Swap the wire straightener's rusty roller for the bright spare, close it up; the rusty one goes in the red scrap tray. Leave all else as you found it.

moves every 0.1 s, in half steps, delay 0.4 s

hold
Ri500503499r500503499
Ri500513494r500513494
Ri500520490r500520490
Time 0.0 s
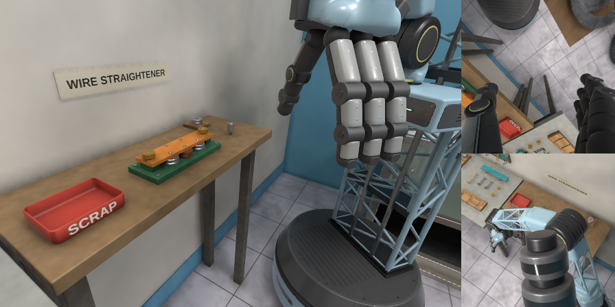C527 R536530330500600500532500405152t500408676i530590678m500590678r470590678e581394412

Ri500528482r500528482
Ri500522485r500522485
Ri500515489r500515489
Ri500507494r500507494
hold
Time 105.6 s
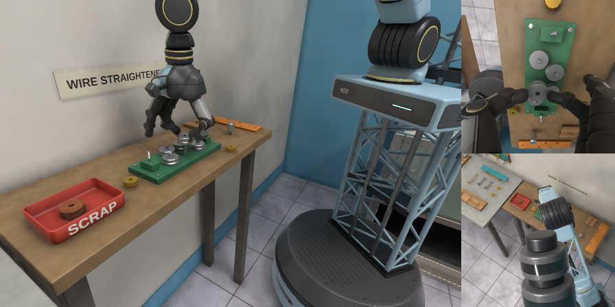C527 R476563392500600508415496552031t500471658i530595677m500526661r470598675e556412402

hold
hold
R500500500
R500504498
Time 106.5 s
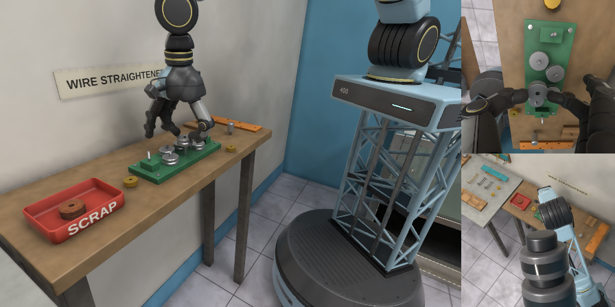C527 R476564392500600508415496552031t500471658i530595677m500526661r470598675e555412402

R500510500
R500510500
R502510500
R500510500
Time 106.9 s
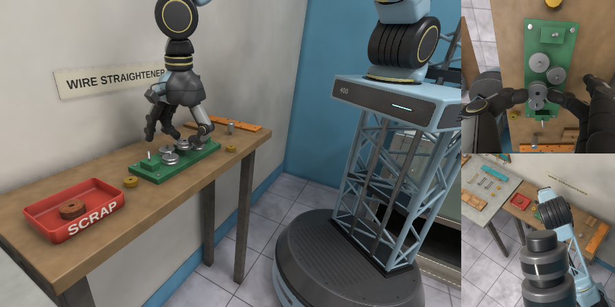C527 R476566392500600508415496552031t500471658i530595677m500526661r470598675e554413401

R500510500
R500510500
R500508500
R500508500
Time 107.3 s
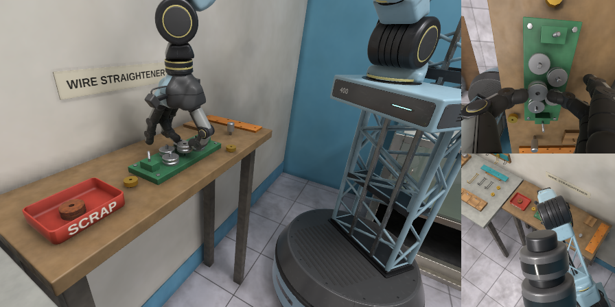C527 R476568392500600508415496552031t500471658i530595677m500526661r470598675e553415401

R500508500
R500508500
hold
hold
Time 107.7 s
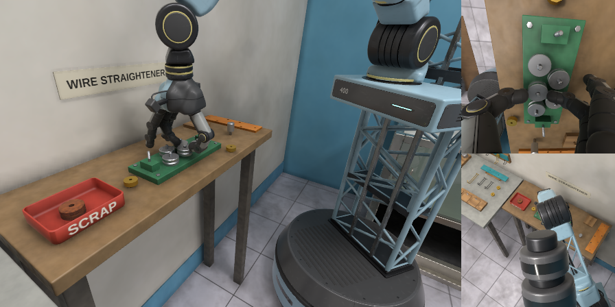C527 R476571392500600508415496552031t500471658i530595677m500526661r470598675e552416400

Rt500506497m500490495r500499500
Rt500502499m500496498
Rt500499500m500501500r500501500
R502496500500502500500r500501500
R501486504500506500500t500498500
R504474511500512500500t500499500
R513466534500526500500t500498500i500510495m500503500r500509495
R524464559498538500500t500495500i500517491m500506500r500514491
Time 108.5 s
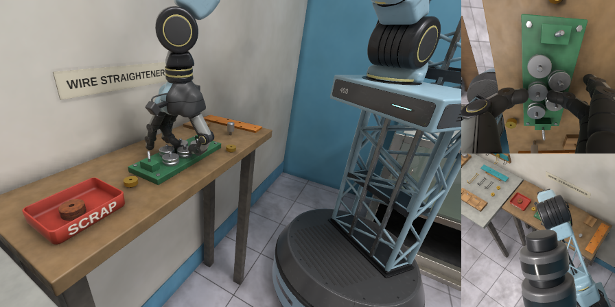C527 R476572392500600508415496552032t500471658i530595677m500526661r470598675e551416400

R531472583498546502500t500492502i500521487m500509500r500515491
R535484594498550502500t500491505i500519487m500509504r500514490
R538494598498554500500t500495503i500513490r500513490
R539496601498554500500i500509493r500506495
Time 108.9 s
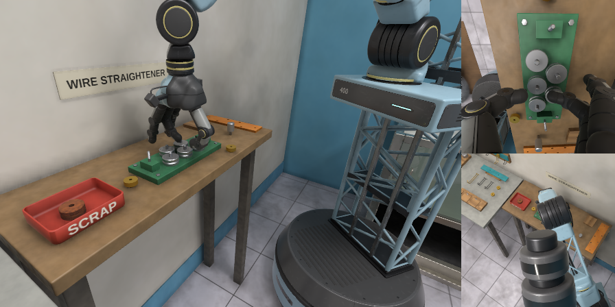C527 R478566396501600508423496563035t500469658i530599675m500528661r470602673e556412403

R539498601498552502500r500506495e511478543
R539498601500552502500i500504496r500505496e509482543
R538498598500554502500r500505496
R538500598500554502500t500499501r500505496
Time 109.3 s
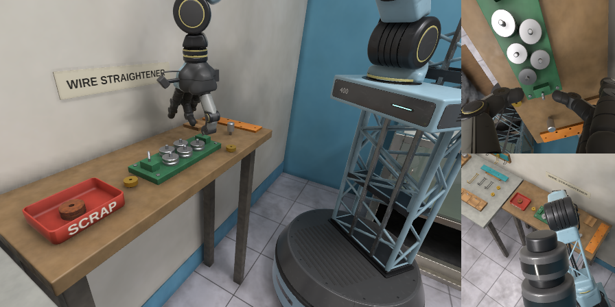C527 R486563415503600505451497587053t500461661i530621660m500537664r470617664e559406411

R538500598500552502500i500504496
R537500600500552502500
R540502599500552502500
R540508597500552502500
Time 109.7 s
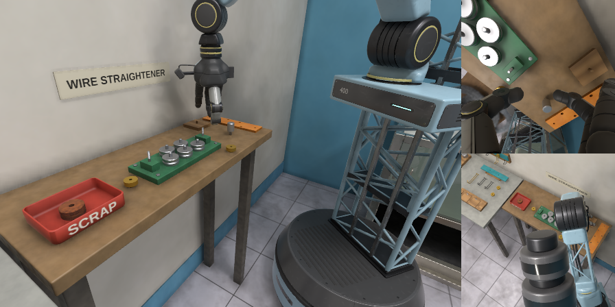C527 R494563436502600502487498599053t500461662i530621660m500538665r470622659e561402419

R534518587500548502500
R527526572502542502500
R517530545502532500500
R509528523502520500500
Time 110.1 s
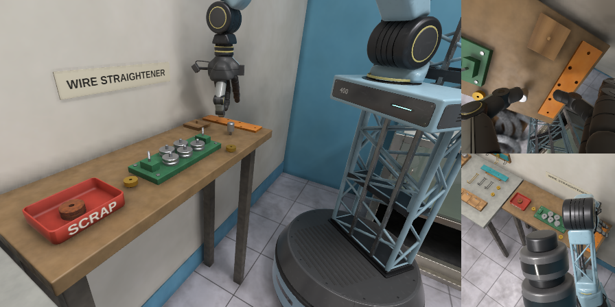C527 R502563457501600500525500597054t500461663i530621660m500538665r470624657e561401427

R505518507502510500500
hold
hold
R498500500
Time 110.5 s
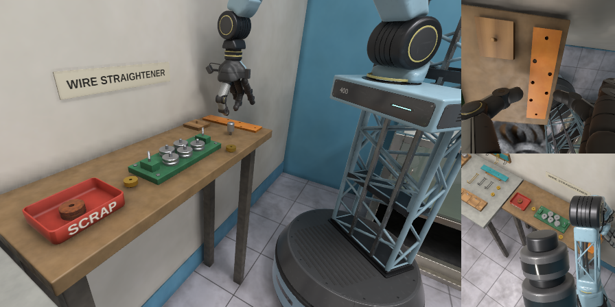C527 R507569469500600500551500586054t500460663i530621660m500538665r470625657e557403432

hold
R500500500
hold
hold
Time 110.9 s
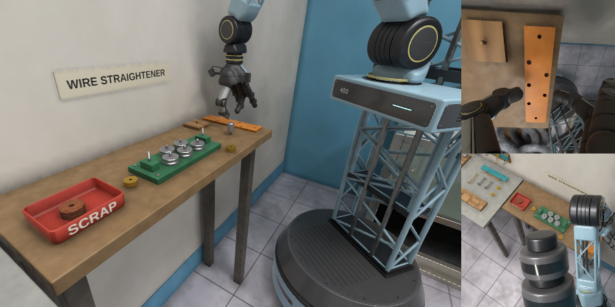C527 R507570470500600500553500585054t500460663i530621660m500538665r470625657e556404431

R500514500
R500526500498498500500
R500530500
R500526500
R502520498
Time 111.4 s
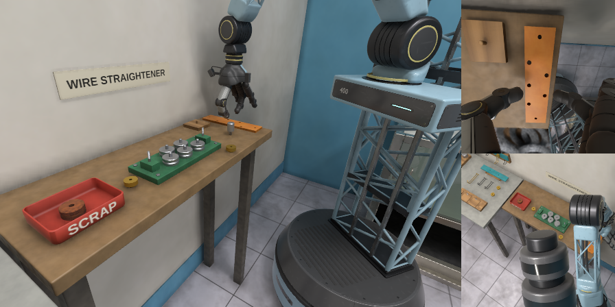C527 R507571470500600501553500585054t500460663i530621660m500538665r470625657e555404432

R502516500
R500508500
R500504500
hold
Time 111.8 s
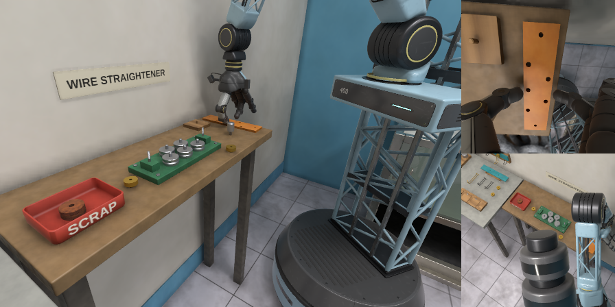C527 R507577470500600500552500585054t500460663i530621660m500538665r470625657e551407434

Rt500502497i500503497m500498497
Rt500505495m500495495
Rm500495496
Rt500501500m500495498
Rt500497503m500496500
